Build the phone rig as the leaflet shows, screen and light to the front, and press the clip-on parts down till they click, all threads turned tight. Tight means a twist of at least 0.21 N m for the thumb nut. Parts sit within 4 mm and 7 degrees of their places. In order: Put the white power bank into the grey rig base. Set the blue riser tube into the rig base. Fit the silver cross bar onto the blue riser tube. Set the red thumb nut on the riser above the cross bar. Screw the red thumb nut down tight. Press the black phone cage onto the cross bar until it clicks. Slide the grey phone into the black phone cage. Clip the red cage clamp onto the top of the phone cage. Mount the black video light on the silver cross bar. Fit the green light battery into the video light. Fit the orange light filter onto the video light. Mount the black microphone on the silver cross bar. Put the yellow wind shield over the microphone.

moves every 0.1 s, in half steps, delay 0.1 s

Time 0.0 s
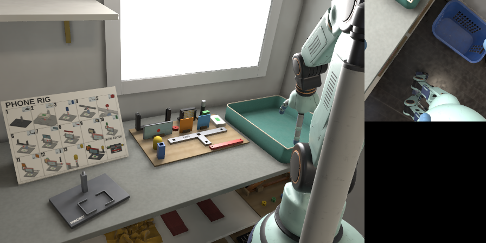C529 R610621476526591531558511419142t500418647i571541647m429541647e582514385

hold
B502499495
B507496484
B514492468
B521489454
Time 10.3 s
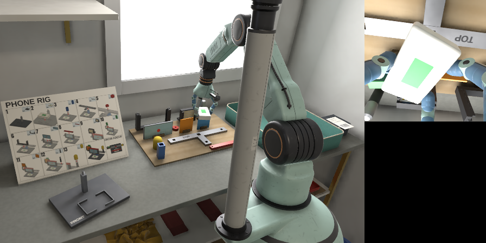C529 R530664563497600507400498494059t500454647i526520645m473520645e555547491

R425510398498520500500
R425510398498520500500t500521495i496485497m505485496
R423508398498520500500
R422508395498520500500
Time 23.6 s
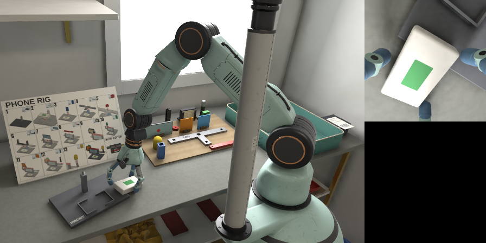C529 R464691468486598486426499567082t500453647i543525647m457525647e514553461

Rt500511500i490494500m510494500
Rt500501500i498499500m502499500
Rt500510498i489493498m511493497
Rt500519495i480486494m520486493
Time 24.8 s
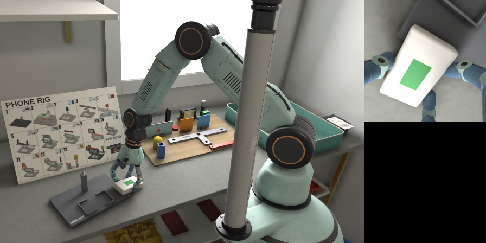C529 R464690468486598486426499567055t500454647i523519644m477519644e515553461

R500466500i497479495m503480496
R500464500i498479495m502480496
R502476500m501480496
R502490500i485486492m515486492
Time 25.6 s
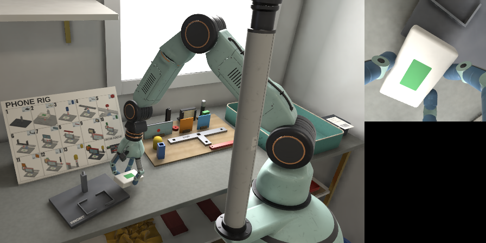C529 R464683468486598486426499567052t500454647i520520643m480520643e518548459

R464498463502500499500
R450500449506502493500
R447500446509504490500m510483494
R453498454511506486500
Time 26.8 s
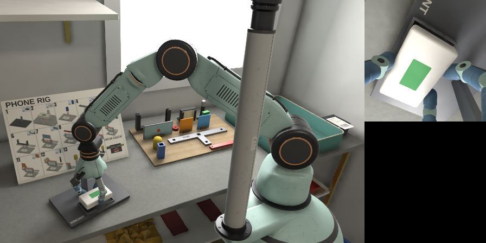C529 R440685444501600498430502572052t500454647i521520644m480519643e502561440

R500498500
hold
R500502500i492481493m508482494
R500506500
R500512500
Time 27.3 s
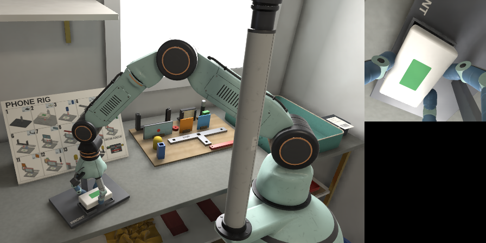C529 R440685444500600498430502572052t500454647i521520644m480519643e502561440

R500514500
R500512500
R500510500
R500508500i493481494m507482494
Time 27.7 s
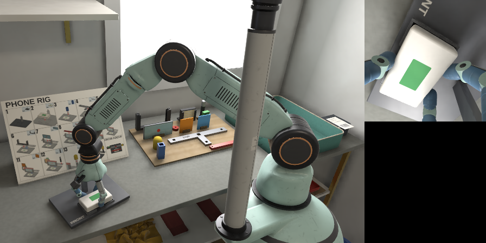C529 R440688444500600498430502572052t500454647i521519644m480519643e501563440

R500506500
hold
hold
R500504500t500520496i494489496m506490497
Rt500505500i499497500m501497500
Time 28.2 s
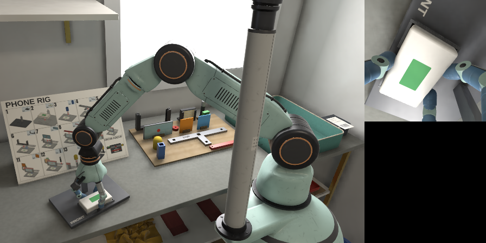C529 R440689444500600498430501572052t500454647i521519643m480519643e500563440

Rt500499500i501501500m499501500
Rt500497500i503502501m497502501
Rt500495499i509504501m491504501
Rt500487499i526511502m474511502
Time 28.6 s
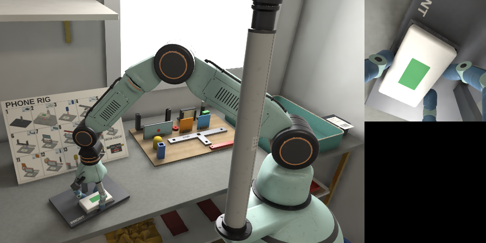C529 R440689444500600498430501572056t500450647i521520643m479520643e500563440

Ri531513502m469513502
Rt500496500i531512501m468513501
Rt500505501i510501501m489501501
Ri499496501m501496501
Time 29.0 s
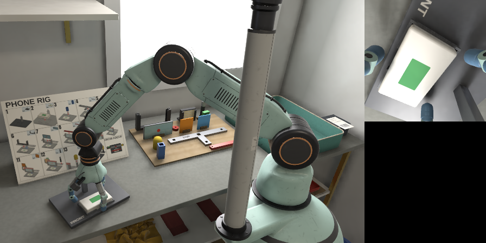C529 R440690444500600498430501572106t500441646i553532646m447532645e500564440

Rt500505500i494495501
hold
hold
Ri499499500m501499500
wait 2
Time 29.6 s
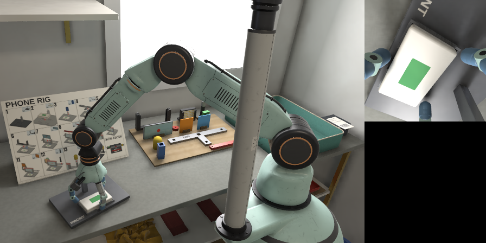C529 R440690444500600498430502572093t500446646i547527647m453527647e500564440

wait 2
R503466505500500502500t500507500i493496500m507496500
R509432512503498507500t500511500i490494500m511494500
R527414533506492518500t500512500i490494500
R545414554510486527500t500512500i490494500m510494500
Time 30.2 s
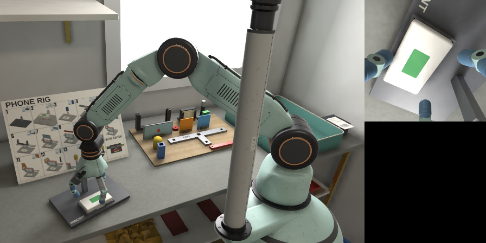C529 R441680447496600500429497570077t500454647i541523647m460523647e508552441

R557422573515480532500t500512500i489494500m510494500
R564436585517476531500t500503499i496498499m504498499
R567450590520462519500t500510497i487492496m514492496
R567462590526450504500t500502499i497498499m503498499
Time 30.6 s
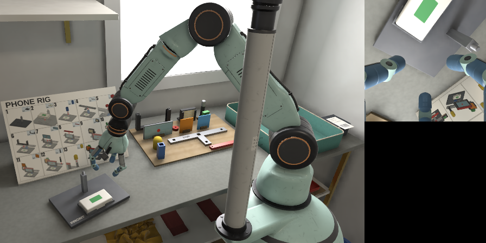C529 R454664463473596508422473556056t500464646i531518646m469518646e527534447

R566474594526442494500t500511498i488493497m512493497
R566484596526440487500t500499502i502502502m497502502
R568496596526440486500t500504500i493496499m507496499
R566508596524444483500t500495502i505503502m495503502
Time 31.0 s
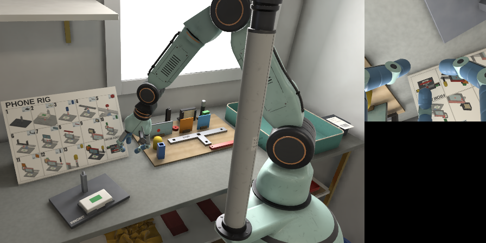C529 R469659484471595514405470511040t500471645i524514645m476514645e537530453

R566520596520452476500
R567528598515462471500
R559532590513472472500
R552536578510480476500
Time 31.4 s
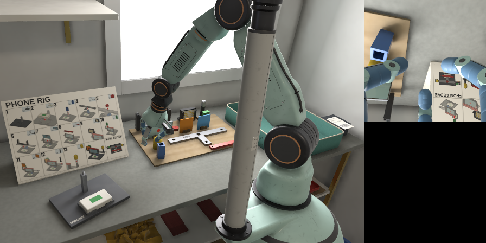C529 R484663504482597519404487475048t500468647i527516646m473516646e538533463

R537534554506488483500
R521532534503494488500
R508520516
hold
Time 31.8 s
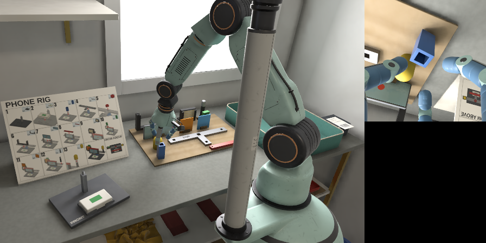C529 R491670514491598520406498466049t500467647i528516646m472516646e536538469

hold
hold
R500528500502500499500
R498554501
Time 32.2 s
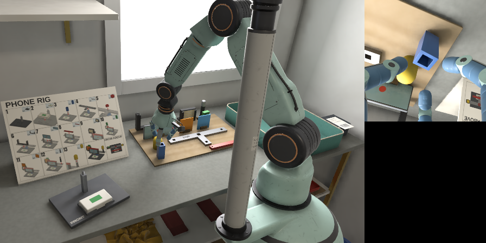C529 R492670515491597521406499467049t500467647i528516646m472516646e536538468

R498556501
R500540502
R502522500
hold
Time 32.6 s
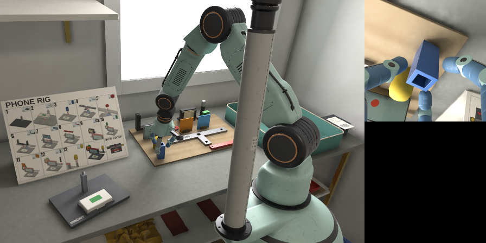C529 R491682515492597521406500467049t500467647i528516646m472516646e531545473

hold
hold
Rt500512500i490494500m510495500
hold
Rt500502500i498499500m502499500
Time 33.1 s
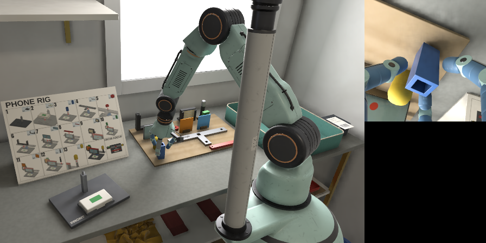C529 R491682515492597521406499467040t500473647i524514647m476514647e531545473

Rt500505498i493496497m507496497
Rt500510495i486492493m514492493
Rt500517493i480489490m520488490
Rt500514494
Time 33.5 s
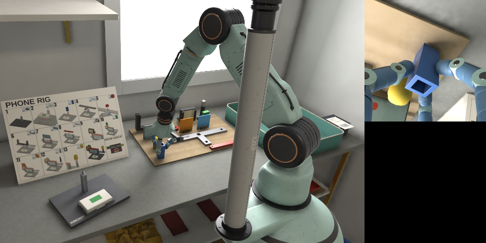C529 R491682515492597521406499467029t500478646i520511645m480512645e531545473

hold
Rt500510496m517493492
Rm517494492
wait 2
R500484500
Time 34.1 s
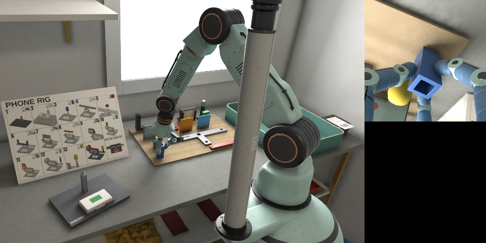C529 R491682515492597521406499467026t500480645i520510645m481509645e531545473

R500470500
R500466498i481492491m518495492
R500468498
R500480500
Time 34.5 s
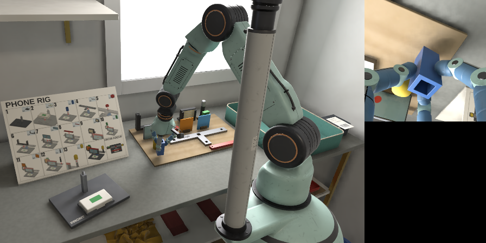C529 R491676515492597521406499467026t500480645i520510645m481510645e534541470

hold
hold
R476492478498496500500
R455482457498494500500
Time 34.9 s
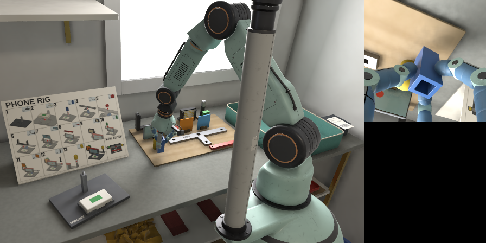C529 R491674514492597521406500466026t500481645i520510645m481510645e534540469

R440476441499492498500m518495492
R433476433499492498500
R430476432496488499500i480492490m519496492
R428474430494484499500
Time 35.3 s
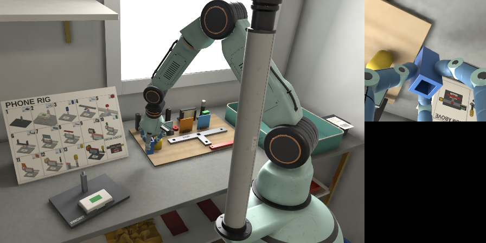C529 R479670503492598520408501462026t500481645i520510646m482510645e530539463

R428474430495482497500
R430474430495480497500
R430474432492480498500t500508496i479493490m519495491
R430474432492480498500
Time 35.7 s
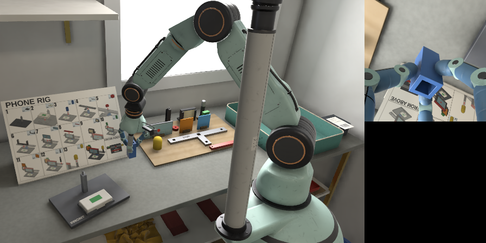C529 R463664488492598516414501450026t500481645i520511646m482511645e525539455

R430474432494478499500
R430474432494480499500
R430476432496484499500
R430476432496488501500
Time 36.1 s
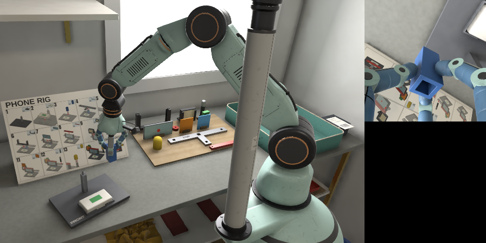C529 R445658471492599509423500436026t500481645i520511646m482511645e517543447

R435480435496490501500
R440488441498492500500
R458504459t500507497i479494490
R476518478498498501500
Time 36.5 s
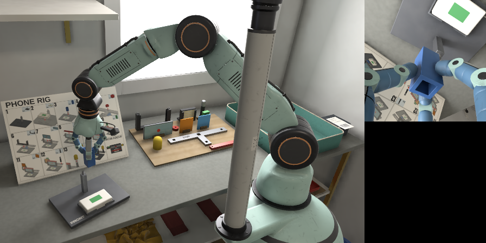C529 R431655457492599507428499430026t500481645i520511646m482511645e511549441

R490514491498498501500
Rm520495491
R500500500t500506497
hold
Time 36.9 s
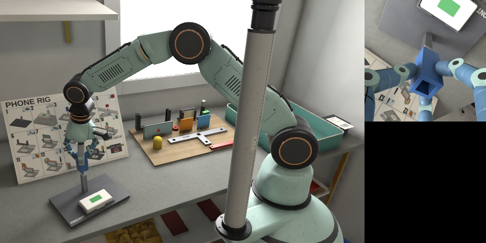C529 R429657455492599506429498430026t500481645i520511646m482511645e509550441

hold
R501506502500500502500t500506498
R503512505497498503500
R501516502
R500518500500500500500
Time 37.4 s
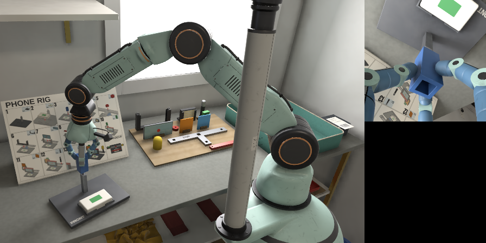C529 R429659456490599505429497429026t500481645i520511646m482511645e509551442

R500518500
R500516500
R500512500m520496491
R500510500t500505498
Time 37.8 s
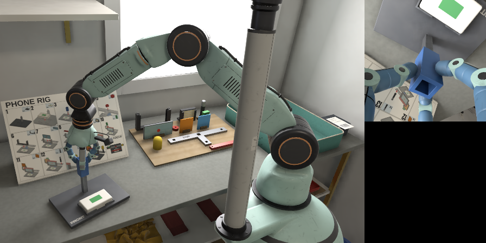C529 R429663456490599505429497430026t500481645i520511646m482511645e508552442

R500506500
Ri478494490
hold
hold
R500518500
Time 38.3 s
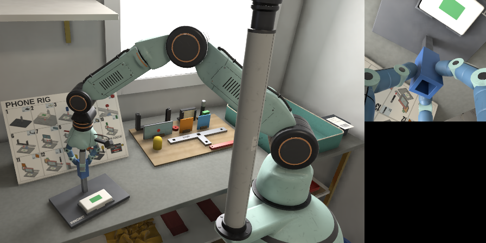C529 R429664456490599505429497430026t500481645i520511646m482511645e508553442

R500538500i478494489m521496490
R498550500
R498554500
R500550500
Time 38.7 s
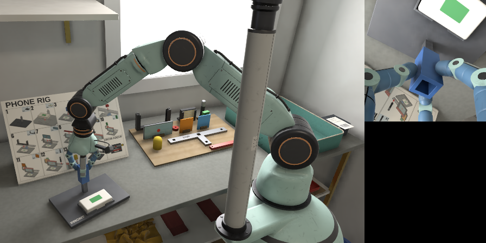C529 R429673456491599505429497430026t500481645i520511646m482511645e504558443

R500542502t501504498
R500532502
R498520500i478495489
R498508500t501504498
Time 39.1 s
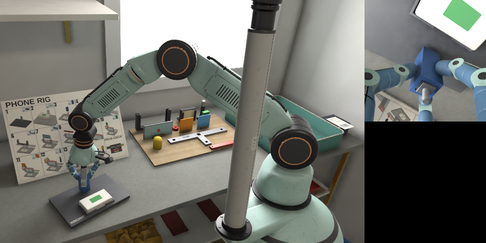C529 R429681456491599505429497430026t500481645i520511646m482511645e502562443

R500502500t501504498
hold
Rt501504499m520497491
Rt500503499i484494493m514495494
Rt500501500i494499498m505499498
Rt500499500i501501500m499501500
Rt500497500i503502500m498502500
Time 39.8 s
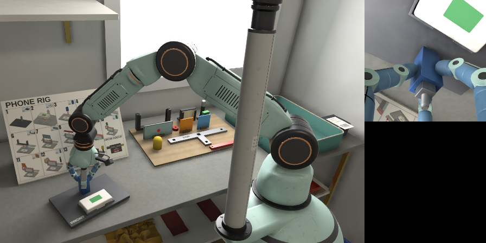C529 R429682456490599505429497430028t500480645i521511646m481511645e502563443

Rt500495500i504503500m496503500
Rt500491500i506504500m493504500
Rt500492501i506504501m494504501
Rt500494501i503502501
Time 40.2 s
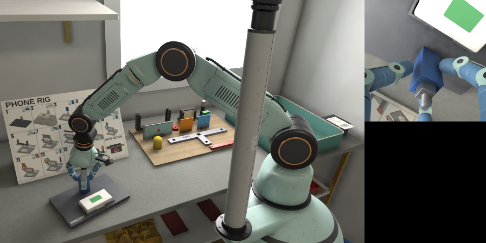C529 R429682456490599505429497430043t500472645i527515646m475515646e502563443

Rt500497501m498501501
hold
hold
R500466500t500490500i508505500m491505500
R502428500
